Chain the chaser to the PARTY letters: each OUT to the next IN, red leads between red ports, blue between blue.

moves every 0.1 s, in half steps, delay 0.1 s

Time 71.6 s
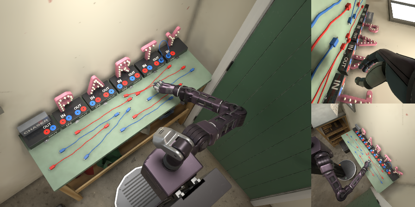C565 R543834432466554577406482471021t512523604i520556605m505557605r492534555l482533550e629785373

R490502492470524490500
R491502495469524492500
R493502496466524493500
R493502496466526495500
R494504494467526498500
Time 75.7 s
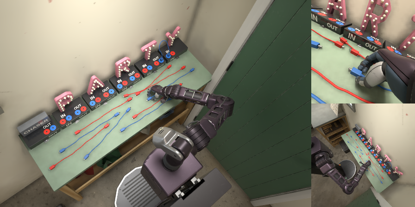C565 R534856422469594484438493578014t512525604i520551605m505553605r492534555l482533550e618792382

Rt500504500i500495500m500495500
Rt500500499i500499500m500495500
Rm500495500
Rm500495500
Rm500495500
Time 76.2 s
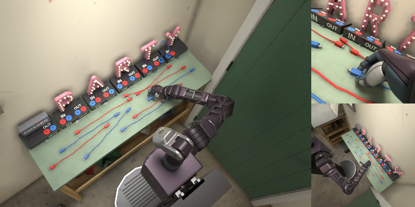C565 R534856422469594484438493578011t512525604i520550606m506547605r492534555l482533550e618792382

Rt500500501m499494500
Rt501506499i499495499m499497499
Rt501514496i499492497m499495496r500500498l500500498
Rt502520493i498490496m499493495
Rr500500497
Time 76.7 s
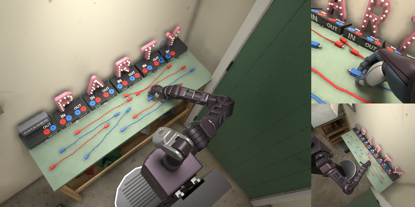C565 R534856422469594484438493578008t512526604i520548605m505545604r492534554l482533548e618792382

Ri498490496m499492496l501500498
R499504497500500500500r500500498
Rr500500498l501500498
hold
Rr500500498l500500498
hold
R499492497501498498500r500500498l500500498
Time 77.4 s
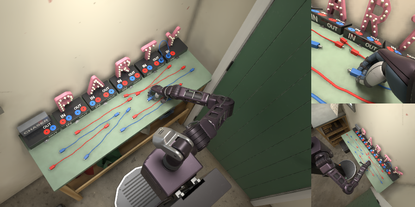C565 R534856422469594484438492578007t512527604i519548605m504545604r492534550l482533545e618792382

R496474494501496496500
R487456489507490492500t502515495i499491497m501493497r500501498l500501499
R477448482515482486500t502513496i499493498m501494498
R468450477521474482500
R465460472523470480500i499492497m499493497r499501499l500501499
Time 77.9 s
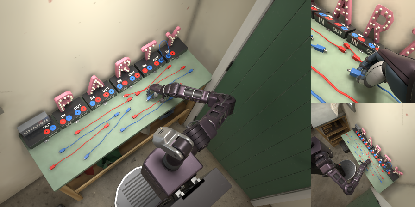C565 R531847419479597490429492570008t512526604i520548606m506545605r492535548l482534543e617789384

R465470472523470480500
R465478472525470481500
R465482472526472483500
R464484469528472484500
R463484471530470487500
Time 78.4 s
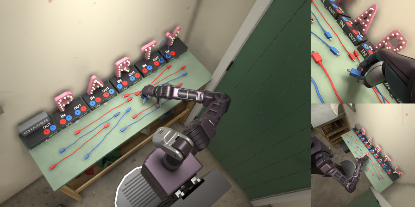C565 R523841413494599508413491548008t512526604i521547605m505545605r491535547l482535542e612792386

R463488471529470488500
R463490471528472490500
R461492470530472491500
R459492470532470492500
R459494470532470494500
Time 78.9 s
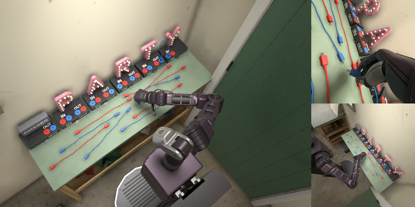C565 R514839407498595532403490523008t512526604i521547605m505545605r491535547l482535542e605798387

R459496472533472496500
R459498472532472498500
R460500474532472500500
R461500479531470502500
R461500485532470504500
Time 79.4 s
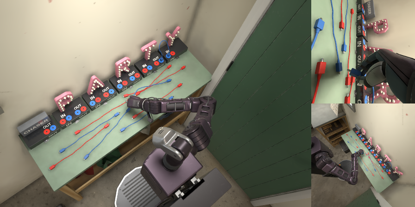C565 R504838402489583555401489496008t512526604i521547605m505545605r491535547l482535542e599804386

R461498491532472506500
R462498500532472506500
R463498509531472508500
R466496520532472511500
R467496529532470513500
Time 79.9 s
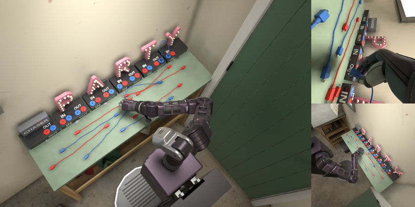C565 R495837404469564570405488470008t512526604i521547605m505545605r491535547l482535542e596806386

R465498541529470514500
R460502552529472516500
R453504558526474517500
R450508562524476516500
R452510558519478513500r500501500
